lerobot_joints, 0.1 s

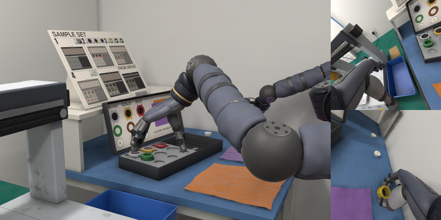R joints 67 134 -92 114 61 -42 63, 193 -685 22, 0 0 -100, 46 -89 0, 35, tips 15 21 124, 24 69 125, 6 72 125, -9 40 62, -21 39 56. L joints 89 5 -70 85 55 -91 58, 572 -88 165, 0 0 -100, -97 26 0, 96, tips 15 12 123, 21 -106 124, 4 -106 125, -13 -107 122, -28 -104 102. Torso joints 597. Base. Camera 584 754 432, -3 -98 -20, -100 3 0
{"right_j1.pos": 66.9, "right_j2.pos": 133.7, "right_j3.pos": -92.5, "right_j4.pos": 114.3, "right_j5.pos": 61.0, "right_j6.pos": -42.4, "right_j7.pos": 63.3, "right_grip.pos": 36, "right_thumb_x.pos": 15.2, "right_thumb_y.pos": 20.6, "right_thumb_z.pos": 124.0, "right_index_x.pos": 23.9, "right_index_y.pos": 69.4, "right_index_z.pos": 125.1, "right_middle_x.pos": 6.3, "right_middle_y.pos": 71.6, "right_middle_z.pos": 125.0, "right_ring_x.pos": -9.5, "right_ring_y.pos": 40.1, "right_ring_z.pos": 61.7, "right_little_x.pos": -20.9, "right_little_y.pos": 39.3, "right_little_z.pos": 55.8, "left_j1.pos": 89.0, "left_j2.pos": 5.5, "left_j3.pos": -70.3, "left_j4.pos": 85.2, "left_j5.pos": 54.6, "left_j6.pos": -91.1, "left_j7.pos": 58.1, "left_grip.pos": 100, "left_thumb_x.pos": 15.1, "left_thumb_y.pos": 12.0, "left_thumb_z.pos": 123.1, "left_index_x.pos": 21.1, "left_index_y.pos": -105.7, "left_index_z.pos": 124.2, "left_middle_x.pos": 4.0, "left_middle_y.pos": -106.2, "left_middle_z.pos": 125.3, "left_ring_x.pos": -12.5, "left_ring_y.pos": -106.9, "left_ring_z.pos": 121.6, "left_little_x.pos": -28.1, "left_little_y.pos": -104.4, "left_little_z.pos": 102.2, "t1.pos": 597.2, "forward.pos": 0.0, "left.pos": 0.0, "turn_left.pos": 0.0}

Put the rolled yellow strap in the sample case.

{"right_j1.pos": 66.9, "right_j2.pos": 133.7, "right_j3.pos": -92.5, "right_j4.pos": 114.3, "right_j5.pos": 61.0, "right_j6.pos": -42.4, "right_j7.pos": 63.3, "right_grip.pos": 20, "right_thumb_x.pos": 15.6, "right_thumb_y.pos": 26.3, "right_thumb_z.pos": 123.1, "right_index_x.pos": 23.4, "right_index_y.pos": 68.3, "right_index_z.pos": 125.0, "right_middle_x.pos": 6.3, "right_middle_y.pos": 67.9, "right_middle_z.pos": 124.3, "right_ring_x.pos": -10.5, "right_ring_y.pos": 41.1, "right_ring_z.pos": 59.2, "right_little_x.pos": -20.9, "right_little_y.pos": 40.3, "right_little_z.pos": 54.1, "left_j1.pos": 89.0, "left_j2.pos": 5.5, "left_j3.pos": -70.3, "left_j4.pos": 85.2, "left_j5.pos": 54.6, "left_j6.pos": -91.1, "left_j7.pos": 58.2, "left_grip.pos": 100, "left_thumb_x.pos": 15.1, "left_thumb_y.pos": 12.0, "left_thumb_z.pos": 123.1, "left_index_x.pos": 21.1, "left_index_y.pos": -105.7, "left_index_z.pos": 124.2, "left_middle_x.pos": 4.0, "left_middle_y.pos": -106.2, "left_middle_z.pos": 125.3, "left_ring_x.pos": -12.5, "left_ring_y.pos": -106.9, "left_ring_z.pos": 121.5, "left_little_x.pos": -28.1, "left_little_y.pos": -104.4, "left_little_z.pos": 102.2, "t1.pos": 597.2, "forward.pos": 0.0, "left.pos": 0.0, "turn_left.pos": 0.0}
